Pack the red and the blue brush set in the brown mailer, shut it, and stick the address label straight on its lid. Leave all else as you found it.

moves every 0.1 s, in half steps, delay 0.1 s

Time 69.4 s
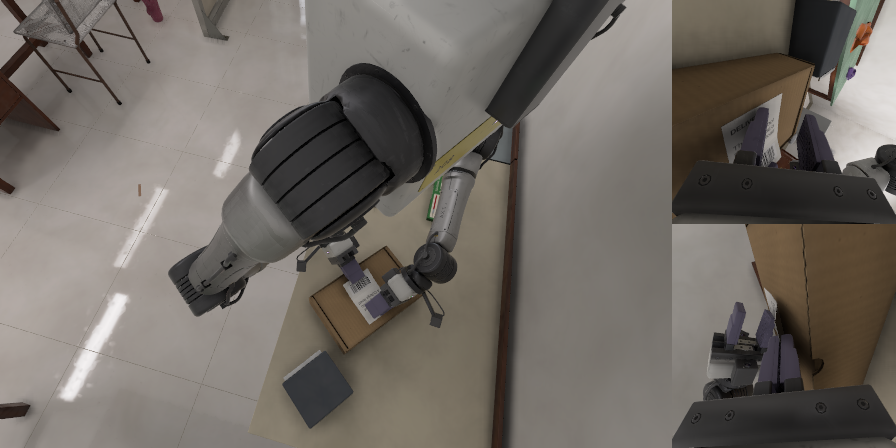C566 R524710312555534424480594528000e452651295 L533708293432557454451418471034e591665389

hold
hold
hold
R496498504
R490496512
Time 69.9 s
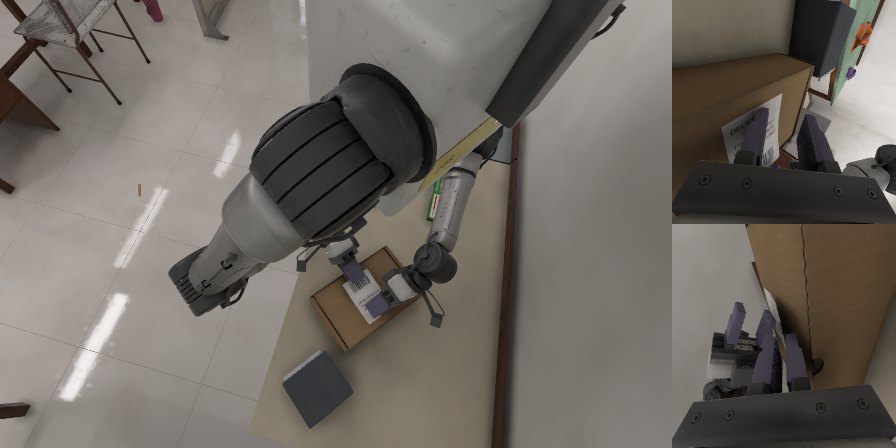C566 R524710312555534424480594528009e452651295 L533708293432557454451418471034e591665389

R483494523
R477490531
R471482539500500500531 L500498500
R465468547 L498486502
R463458549 L488484516
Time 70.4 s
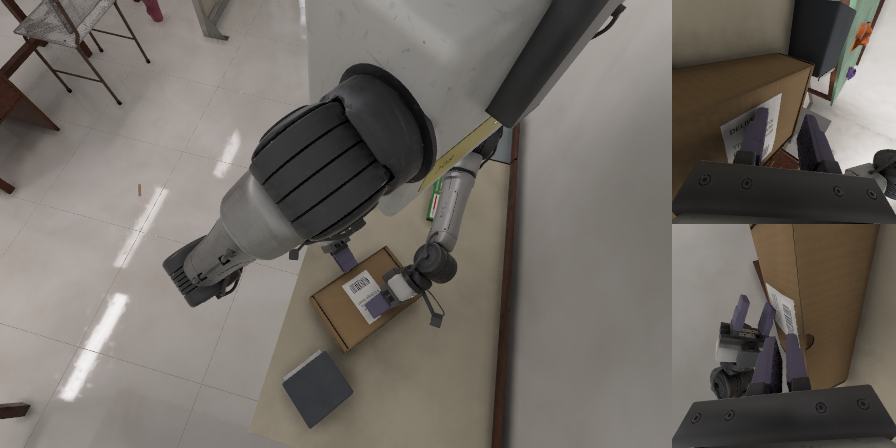C566 R517704322555534424480594528014e448649300 L532706293432557454450418471035e591665390

R467452543 L469492543
R475454535 L465506547
R483462523e486490504 L479516529
R492476508e494496498 L496516506
L502508498
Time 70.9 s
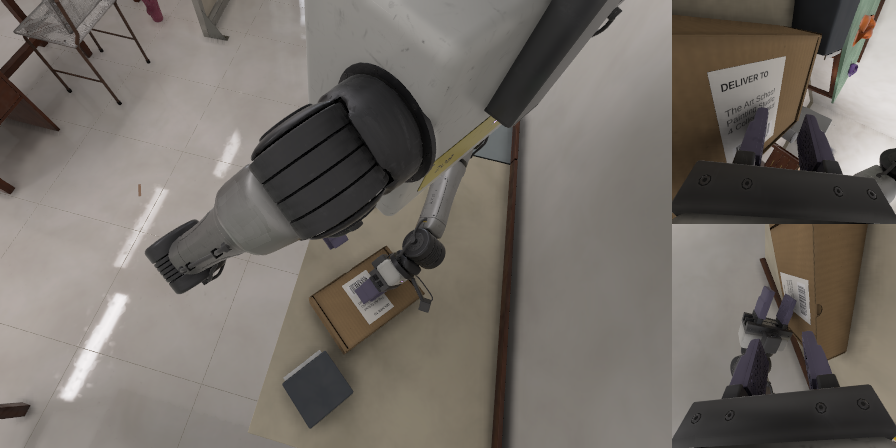C566 R512695329555534424480594528040e444646303 L527708301432557454450418471035e587664396

R500498502 L500496500
L498486502
L488484516
L469492541500502500500
L465506547
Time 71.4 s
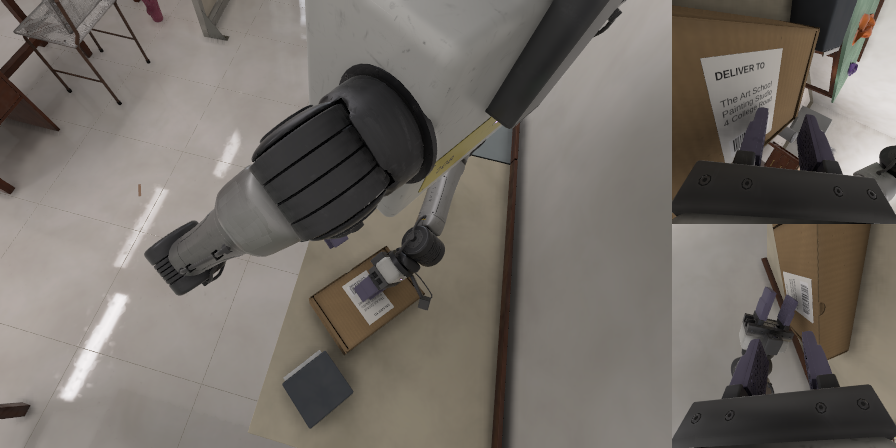C566 R512695329555534424480594528040e444646303 L524706305432557455450418471035e585663400

L481518529
L496518506
hold
hold
L500502500
